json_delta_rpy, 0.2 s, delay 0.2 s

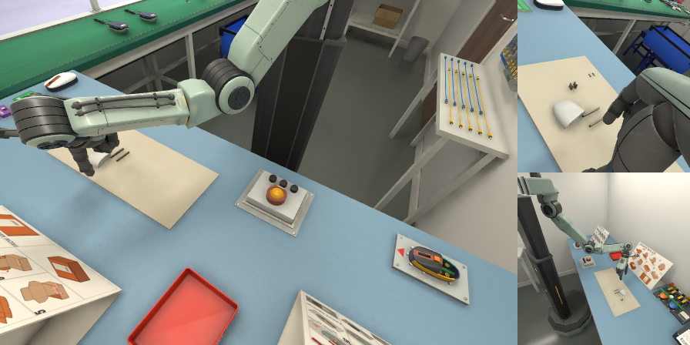R 324 -542 112, 0 -16 -99, -100 -6 1, 44, tips 19 13 149, 20 100 150, 8 52 89, -14 49 80. Base. Camera 746 -151 621, -64 6 -76, -4 99 11

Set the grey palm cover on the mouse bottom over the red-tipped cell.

{"arm": {"position": {"x": -28.8, "y": -20.3, "z": 1.7}, "rotation": {"roll": 0.2, "pitch": -0.1, "yaw": -6.6}, "grip": 0.39}}
